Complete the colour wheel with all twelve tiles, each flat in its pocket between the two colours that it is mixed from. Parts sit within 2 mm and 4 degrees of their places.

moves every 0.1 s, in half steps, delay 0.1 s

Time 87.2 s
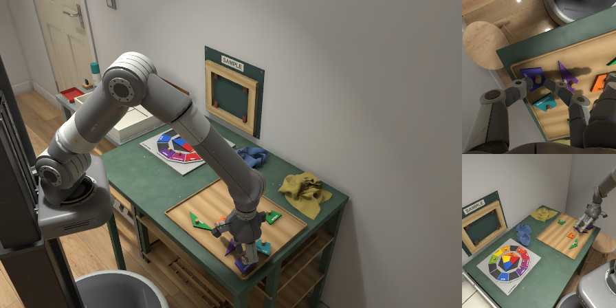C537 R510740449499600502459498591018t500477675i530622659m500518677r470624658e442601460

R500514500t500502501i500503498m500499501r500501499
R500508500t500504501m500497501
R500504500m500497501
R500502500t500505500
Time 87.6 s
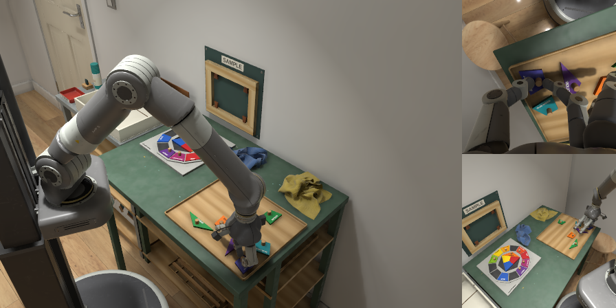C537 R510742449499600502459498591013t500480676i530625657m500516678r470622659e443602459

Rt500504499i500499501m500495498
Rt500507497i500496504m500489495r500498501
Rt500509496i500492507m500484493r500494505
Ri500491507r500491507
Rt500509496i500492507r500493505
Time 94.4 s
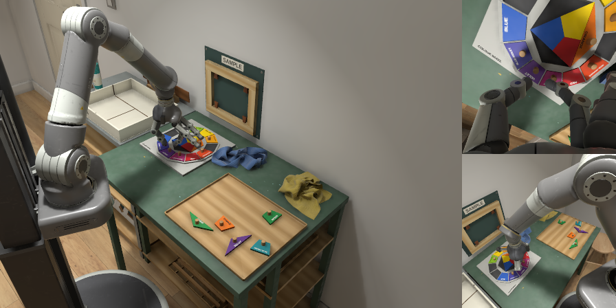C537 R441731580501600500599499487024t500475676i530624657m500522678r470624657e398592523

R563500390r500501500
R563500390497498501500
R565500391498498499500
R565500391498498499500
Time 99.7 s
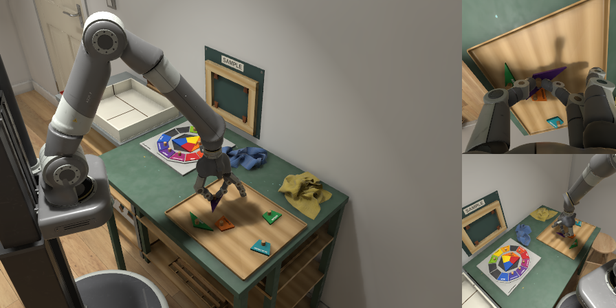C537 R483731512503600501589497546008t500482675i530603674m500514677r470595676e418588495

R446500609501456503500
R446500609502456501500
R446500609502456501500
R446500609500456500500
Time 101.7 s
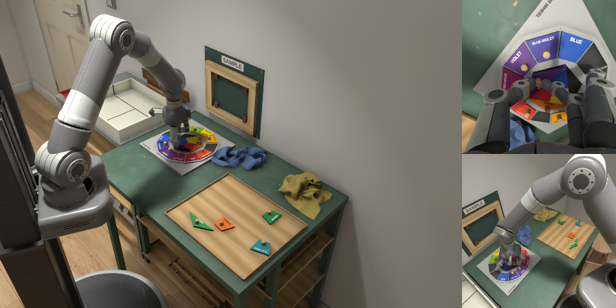C537 R443737596500600502504498600008t500482675i530602674m500514677r470595676e414601528

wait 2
R500502500
R500504500500498500500
R500508500
R500510500
R498510499
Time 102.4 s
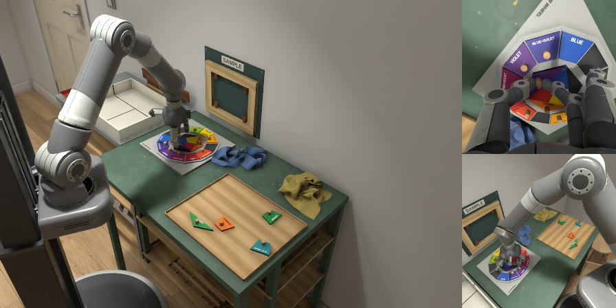C537 R443739596500600502503498600008t500482675i530602674m500514677r470595676e415601529

R498510499t500507498i500505497m500488495
R500510500t500502499i500502499m500496498
Rt500499500i500501500m500501500
R500502500t500498500i500499501m500502500
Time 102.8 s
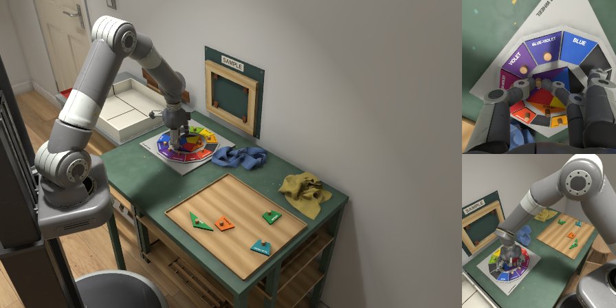C537 R443741596500600502503498600010t500482675i530604673m500515677r470595676e415602530

Rt500497500m500503500
Rt500497500m500503500
Rt500497500i500503498m500504500r500505497
R500498500i500512492r500515492
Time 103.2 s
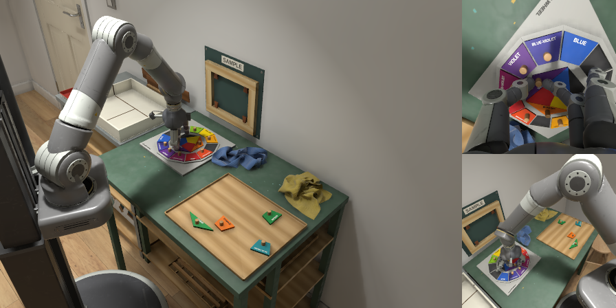C537 R443741596500600502503498600016t500479675i530601675m500518677r470595676e415602530

R500486500r500515492
R502472496t500498501i500508494m500502501r500517489
R505458485i500511492m500502501r500514490
R509454465500502500500i500508494m500502501r500512491
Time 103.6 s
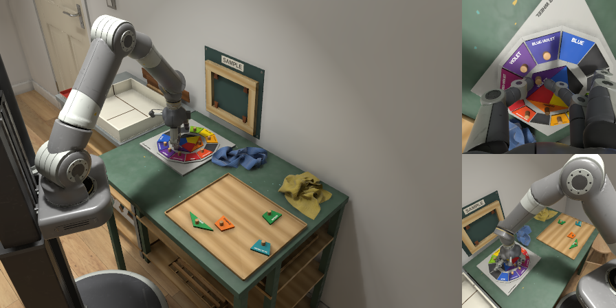C537 R443737595500600502503498600021t500477676i530609669m500521677r470613666e414599526

R521466430500504500500t500499500i500509493r500509493
R529486397500506500500
R535496380499508502500i500505496r500503497
R535498375497508501500i500506495
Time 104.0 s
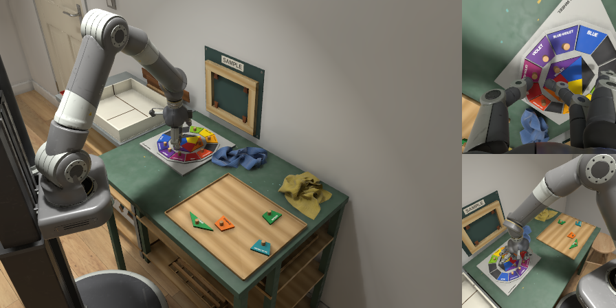C537 R448731577500600503507497600023t500476676i530616665m500522678r470623658e413591513

R535500375498508499500i500505496
R536500373498510499500i500505496
R536500373499510502500i500505496
R535500375499510502500
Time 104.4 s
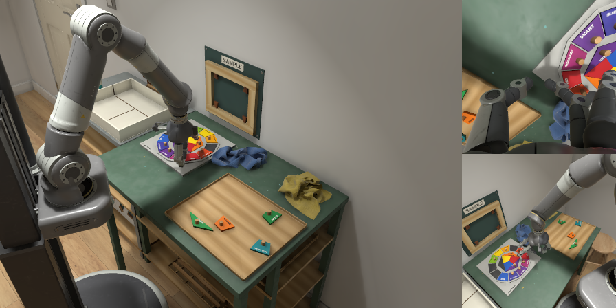C537 R456731550501600503513497599023t500476676i530621660m500522678r470624657e411586499

R535500375498510499500i500503497
R535500375498510499500
R535500375498508499500
R535500375497508501500
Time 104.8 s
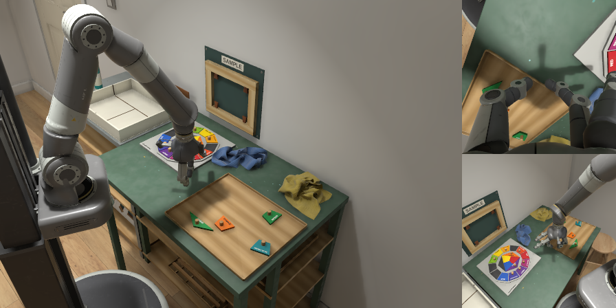C537 R462731525501600503520497598023t500476676i530624657m500522678r470624657e410584491

R535502375497508501500
R535504380498508499500
R527512402498506499500
R518520431498504499500
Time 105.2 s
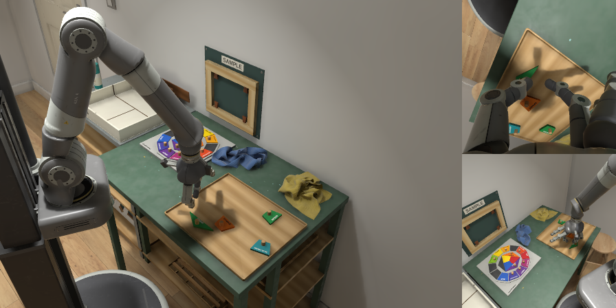C537 R470731498501600503526497597023t500476676i530625657m500522678r470624657e411583482

R511522466
R506520487
R501514498
R500508500
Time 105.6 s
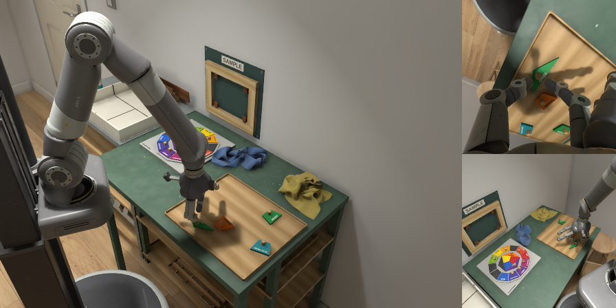C537 R472736488501600503527497596023t500475676i530625657m500522678r470624657e417585480

hold
hold
hold
R499512502t500502499i500499501m500497499r500500501
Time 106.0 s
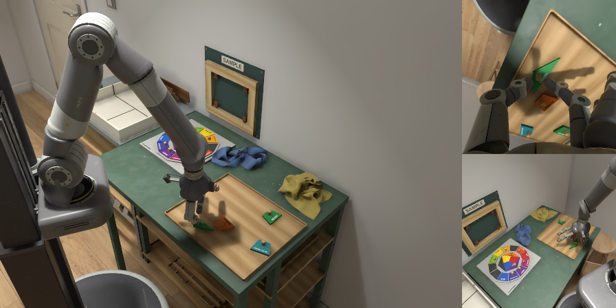C537 R472737488501600502527498596023t500475676i530625657m500522678r470624657e417585480

R499522502t500505499i500495504m500493498r500496504
R500522500t500501500i500500501m500498500r500500501
R500518500t500504499i500497503m500494498r500496503
R500512500t500499501i500503498m500502501r500502498
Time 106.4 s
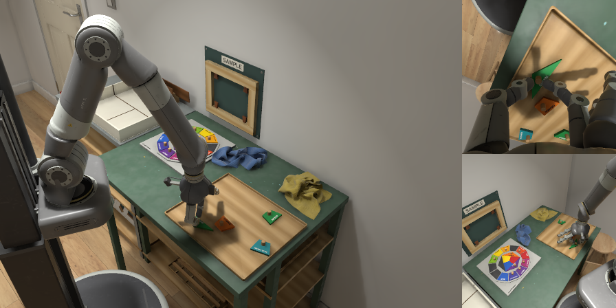C537 R472741488501600502527498596016t500478675i530623658m500518677r470623659e422587481

R500508500t500503499i500499501m500496499r500500499
R500504500t500501501i500502498m500500502r500505495
Rt500504500m500498501
R500502500t500503501m500499501
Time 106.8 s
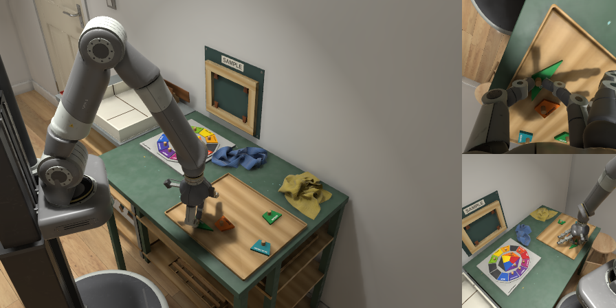C537 R472742488501600502527498596013t500480675i530621660m500516677r470619662e423587481

Rt500501500i500503497m500497499
Rt500505498i500500499m500491496r500503497
Rt500509496i500496503m500484494r500499501
Rt500510495i500493505m500484493r500495504
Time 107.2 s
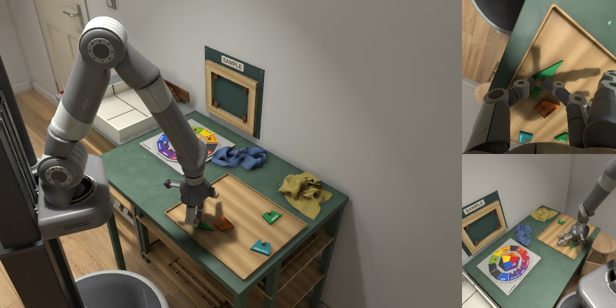C537 R472743488501600502527498596009t500482675i530618663m500514677r470618663e423588481

Rt500510496i500494505r500494505
R500498500i500496503m500485494r500493505
R500490500i500498501
R499480502500502500500i500498501r500496502
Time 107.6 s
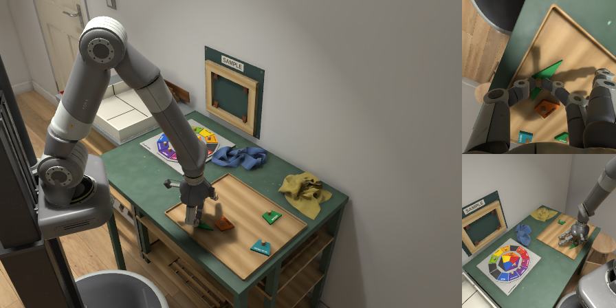C537 R472742488501600502527498596008t500482675i530610669m500514677r470609670e422587481

R498464510500508500500i500498501
R496454524500516500500i500495503
R490456557500526500500
R484468589499536502500i500495503r500505497
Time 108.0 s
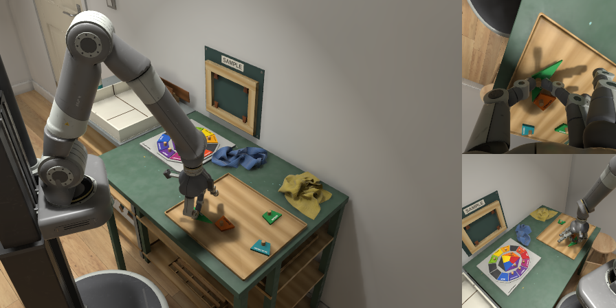C537 R471734492502600502536498593008t500482675i530606671m500514677r470603674e416584481

R480482612499544502500
R478494622500550500500
R477500623500554500500i500498501e492508556
R478500622502558501500e493510558
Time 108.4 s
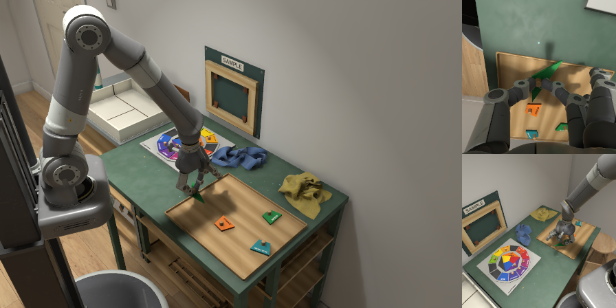C537 R467731520502600500570499572008t500482675i530603673m500514677r470607671e410584493

R479500624503560499500
R477500623503562499500i500498501
R477500623500564500500
R477500623500564500500
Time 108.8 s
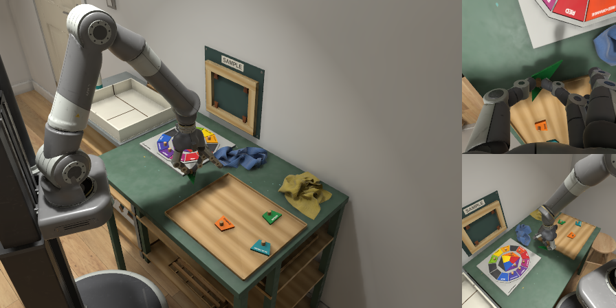C537 R462731544502600500593498538008t500482675i530601674m500514677r470608671e409587504

R477500623503564499500
R477500623503564499500
R479498624501564498500i500498501
R478500626501562498500
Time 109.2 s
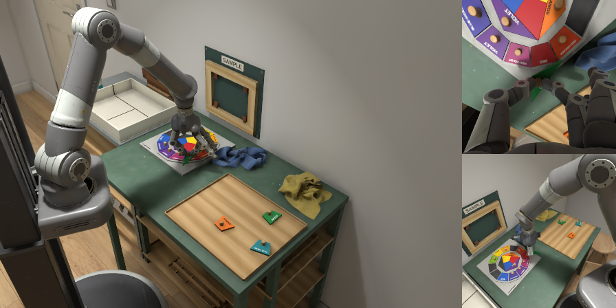C537 R457731575502600498598498483008t500482675i530600674m500514677r470608671e405595524

R476500625503558499500
R478500626503554499500
R478500626502552501500
R478504622500548500500
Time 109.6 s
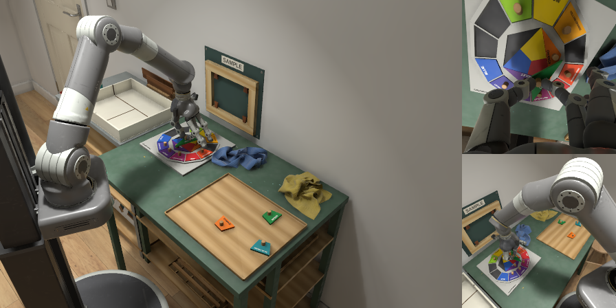C537 R452731604501600498582498443008t500482675i530599675m500514677r470608671e401606541

R484514594501536498500
R487522562503522499500
R496524529503512499500
R500522509
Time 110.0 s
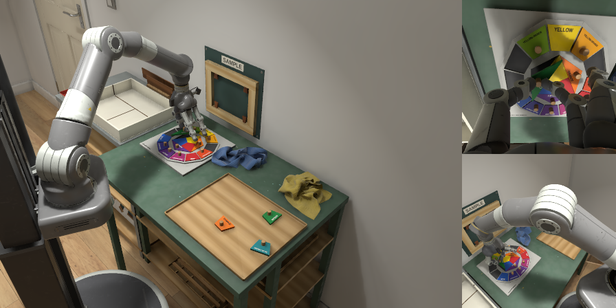C537 R449735619501600497569497428008t500482675i530599675m500514677r470608671e399617551

R502516501
R501508498
hold
hold
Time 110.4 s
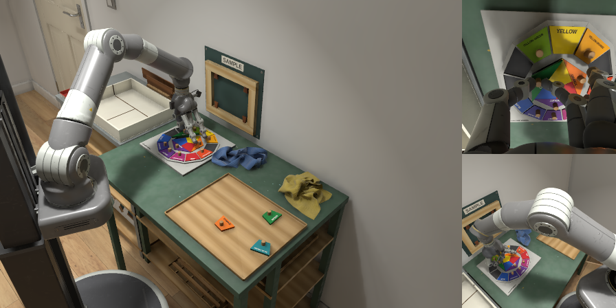C537 R449737619501600497569497428008t500482675i530599675m500514677r470608671e400618551

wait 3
R501502498
R503506499501502498500
R503508499
R500508500
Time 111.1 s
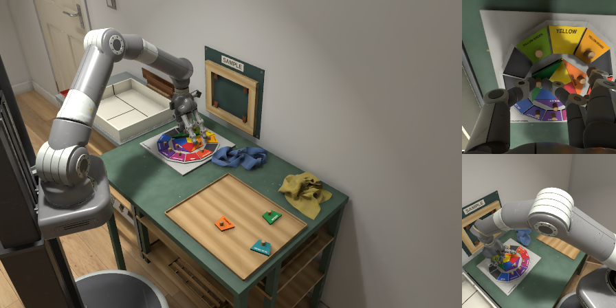C537 R450738619502600498569497427008t500482675i530599675m500514677r470608671e400618551

R500510500
R500510500t500507498m500488496
R500508500t500503499m500496499
R498506499t500499500m500501500
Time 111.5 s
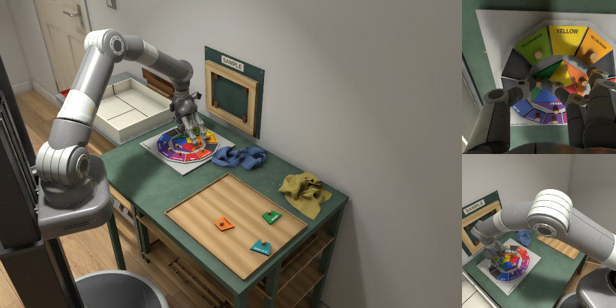C537 R450740619502600498569497427009t500482675i530599675m500514677r470608671e400619552

Rt500498500m500502500
Rt500497500m500503500
Rt500496500m500504500
hold
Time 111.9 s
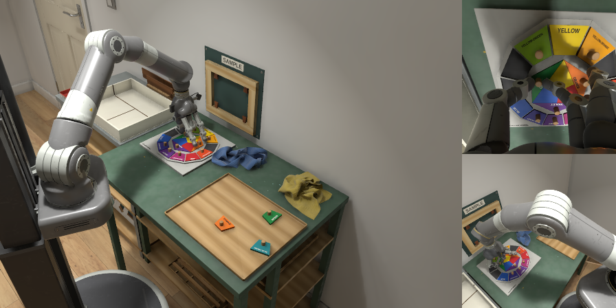C537 R450741619502600498569497427014t500479675i530599675m500517677r470608671e400619552

Rt500499500m500504500
R503498499
R503488499
R501472498t500499500i500507496m500502500r500505497
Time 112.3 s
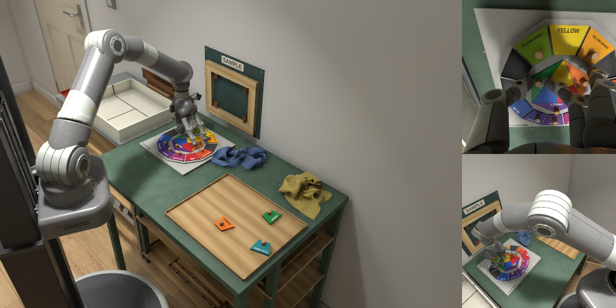C537 R450740619502600498569497427019t500478675i530599675m500520677r470608671e400618552

R507454490500502500500i500515491r500511492
R517442477500504500500t500498500i500516490
R539450448500508500500i500514490m500501501r500506495
R557466418499510502500i500511491r500505495
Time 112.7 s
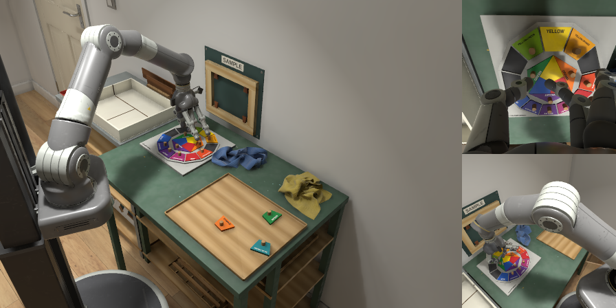C537 R454729613503600498566497425022t500476675i530614666m500522678r470617664e400611546

R570484404499512502500i500510492r500507494
R574494400500514500500i500507494r500508493
R573498397498514499500
R575498398498514499500
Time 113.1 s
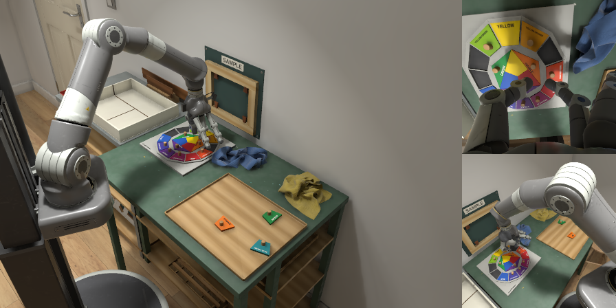C537 R468727594502600498559497420023t500476675i530624658m500522678r470623658e404606539

R575500398500516500500i500504496
R575500398500516500500i500503497
R573500397499516502500
R575500398500516500500i500503497
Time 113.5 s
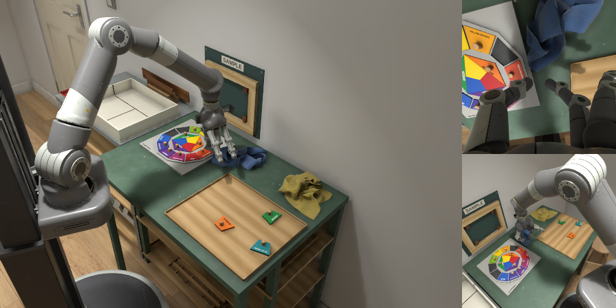C537 R486727568501600498548498412023t500476675i530620661m500522678r470624657e414602530

R575500398500516500500i500503497
R572498399500518500500
R574500400498518499500i500503497
R575500398498516499500i500503497
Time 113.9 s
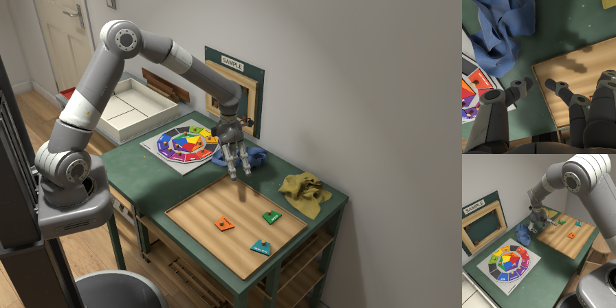C537 R502727545501600498536498407023t500476675i530619662m500522678r470624657e423602523

R575500398500516500500i500503497
R573500397500516500500i500503497
R573500397500514500500
R574500400500514500500
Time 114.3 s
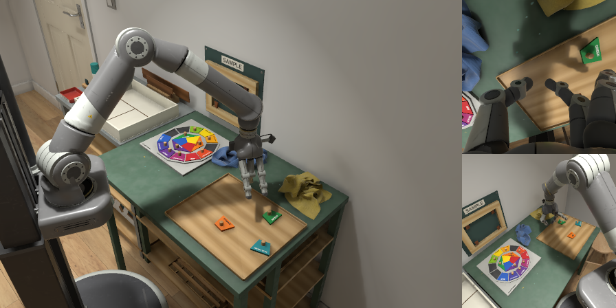C537 R518727522500600498525498403023t500476675i530616664m500522678r470624657e435606516

R574506400501514498500
R570516404501512498500
R553528427501508498500
R532536453498506499500
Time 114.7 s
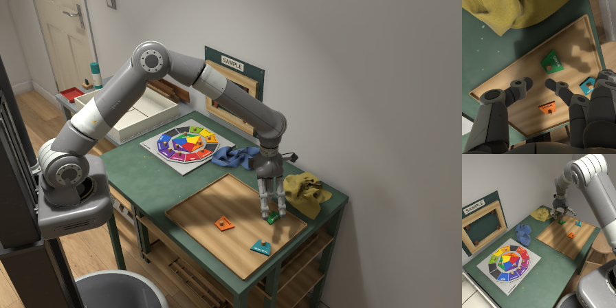C537 R533730502500600499516499401023t500476675i530616665m500522678r470624657e447613509

R514534480
R504524495i500506495
R500514500
R500508500
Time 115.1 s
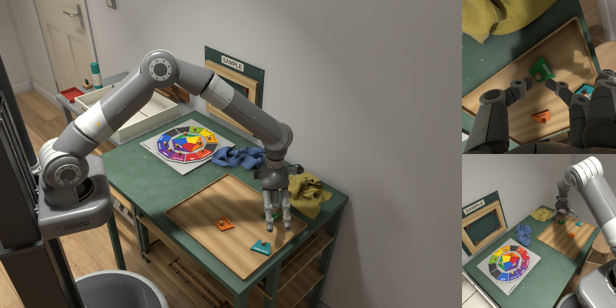C537 R535736499500600498515498401023t500476675i530617663m500522678r470624657e450616509

R500504500i500505496
Ri500505496
Ri500505496
Ri500504496
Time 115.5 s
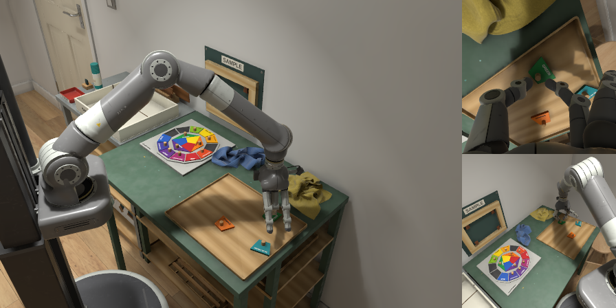C537 R535737499500600498515498401023t500476675i530622660m500522678r470624657e450617509

R500502500t500499501m500499500
R500510500t500502499i500501499m500494498r500499501
R500520500t500502501i500501499m500497500r500501500
R500522500t500502500m500496499r500500501
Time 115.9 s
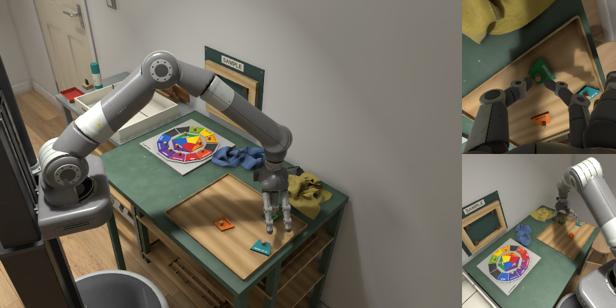C537 R535739500500600497515498401019t500476675i530624657m500519677r470625657e451618509

R500518500t500505499i500494505m500493498r500494505
R500512500t500501500i500501499m500501500r500499500
R500508500t500503499i500499501m500496499r500499500
R500504500t500502501i500503497m500500502r500504497
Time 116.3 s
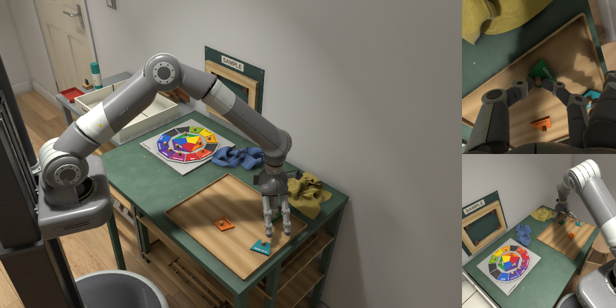C537 R535742500500600498515498401014t500479675i530623658m500516677r470622659e452619509

R498504499t500504500m500498501
Rt500500501
Rt500502499i500499501m500495498r500498502
Rt500506498i500495504m500488495r500495505
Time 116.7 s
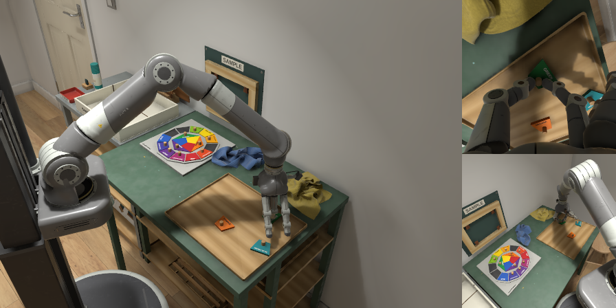C537 R535742500500600498515498401012t500481676i530624657m500516678r470625657e452619509

Rt500510496i500493506m500484493r500491508
Ri500492506r500491507
Rt500511496i500492506m500485494r500492506
R500498500i500492506r500492506
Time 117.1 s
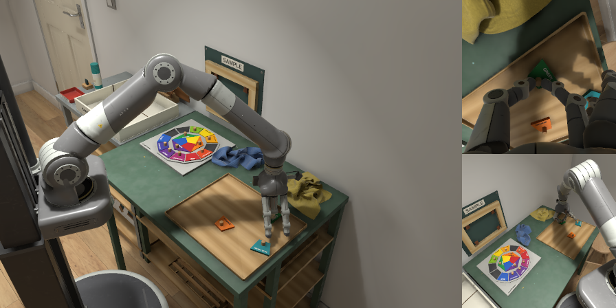C537 R535742500500600498515498401009t500482675i530617663m500513677r470616664e452619509

R500492500i500492505r500492505
R500480500i500492505r500492505
R496462505500494500500i500492505m500484493r500494504
R487446514500484500500i500492505r500493504
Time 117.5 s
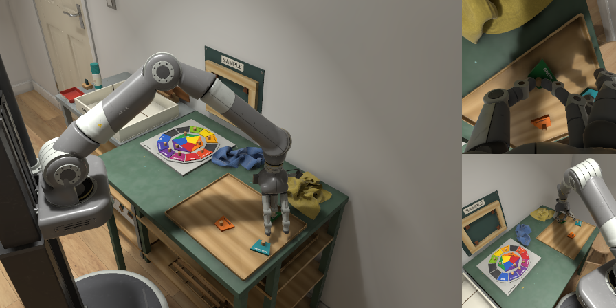C537 R534738500500600498517498401008t500482675i530606670m500514677r470606671e450617509

R464442536500474500500i500492504
R438450560500464500500i500492504r500497501
R421468576500454500500i500493503r500497501
R412484587499448502500r500497501
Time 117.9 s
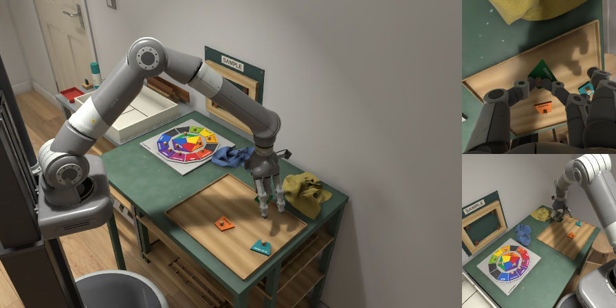C537 R522728512502600498543498410008t500482675i530597675m500514677r470600674e438605510

R410494591499446502500r500495502
R410498596499442502500
R412500596499438502500
R415500595499436502500
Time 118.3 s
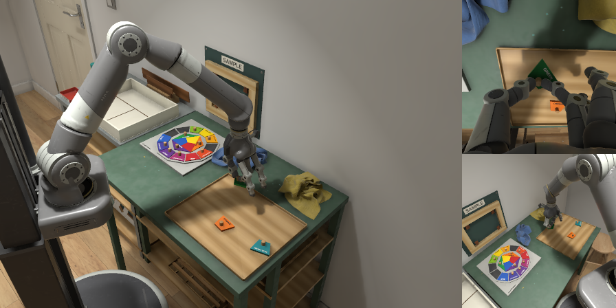C537 R503727533502600498578497437008t500482675i530595676m500514677r470596676e426598513

R419500597501436503500
R420500598501436503500
R425500598500436500500
R429500599500436500500
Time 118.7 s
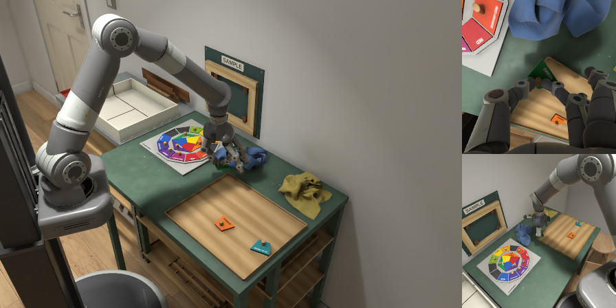C537 R485727554503600499598497482008t500482675i530595676m500514677r470596676e419595515

R431500603501436503500
R434500606501436503500
R436500607500438500500
R436500612500438500500e485520542
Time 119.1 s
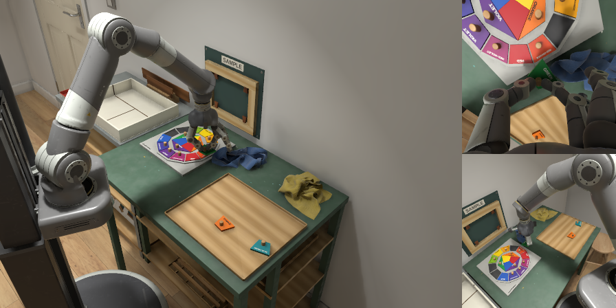C537 R473727575502600500597498525008t500482675i530595676m500514677r470596676e416596519

R440500613500438500500
R442500614502440501500
R445500616502442501500
R447502617500444500500
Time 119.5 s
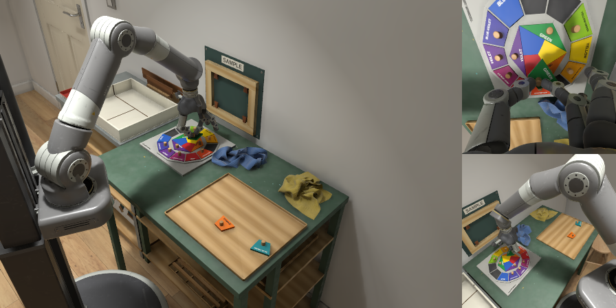C537 R458727604502600501571498571008t500482675i530595676m500514677r470596676e415604532

R447508617500450500500
R452516610502456501500
R466530579503466499500
R481540546503476499500
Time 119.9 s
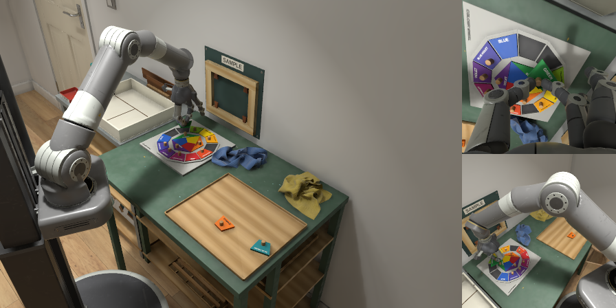C537 R448731627502600501543499590008t500482675i530595676m500514677r470596676e415616544

R492536518
R498526504502498501500
R501514498
R501508498
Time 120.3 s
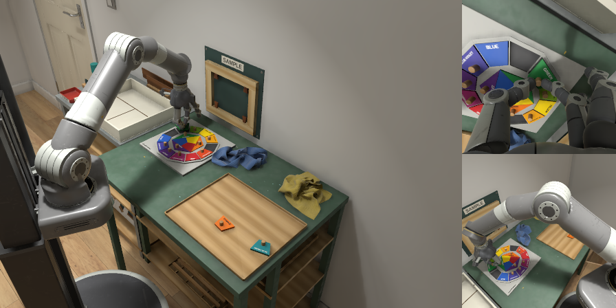C537 R447737629501600501538498592008t500482675i530595676m500514677r470596676e416620547

hold
hold
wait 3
R502502501498500499500
R502506501496502500500
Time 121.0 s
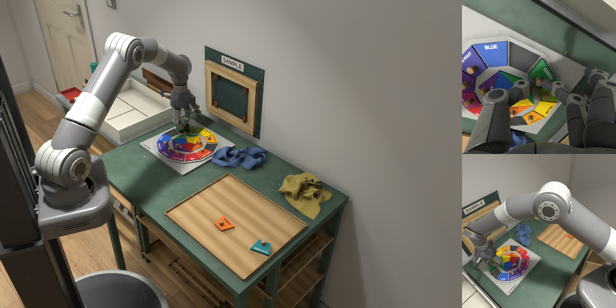C537 R447737629501600501538498592008t500482675i530595676m500514677r470596676e416620547

R500508500496502500500
R500510500
R500510500
R500510500t500507497m500488495r500499500
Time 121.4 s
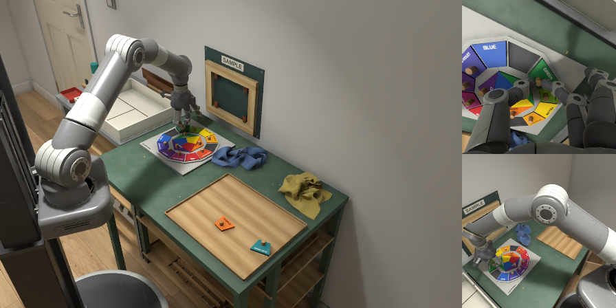C537 R447739629501600499539501592008t500482675i530595676m500514677r470596676e416623549

R500506500t500502499m500496498
Rt500499500m500501500r500501500
Rt500498500m500502500r500501500
Rt500497500m500503500
